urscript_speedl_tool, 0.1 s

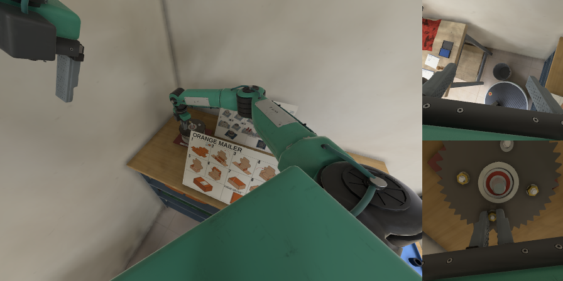R -163 600 633, 0 100 0, 67 0 -74, 12. L -248 95 151, -56 80 -21, 25 40 88, 110. Base. Head -30 49. Camera 714, 0 75 66, 100 0 0

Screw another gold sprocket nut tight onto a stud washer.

speedl(in_tool([0.000, 0.000, 0.000, -0.03, 0.01, 2.18]), a=5) # right
rq_move(236) # right
speedl(in_tool([0.000, 0.000, 0.000, 0.00, 0.00, 0.00]), a=5) # left
rq_move(0) # left
set_base([0.000, 0.000, 0.00])
set_head([0.00, 0.00])
